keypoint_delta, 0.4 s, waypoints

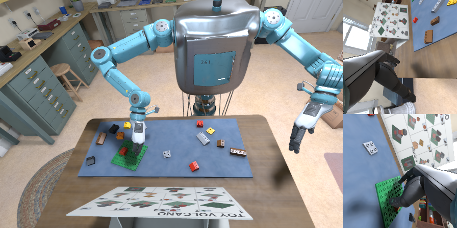R -213 630 391, -38 92 -6, 15 0 -99, 34, tips 15 12 124, 15 80 125, 6 44 73. L 420 528 327, 20 94 -28, 81 0 58, 96, tips 15 12 123, 21 -106 124, 4 -106 125. Base. Camera 685, -6 73 68, 100 9 0

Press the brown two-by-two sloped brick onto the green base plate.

R568487528500500434552501469t500501500i500500500m500500501 L500500500 B500500500
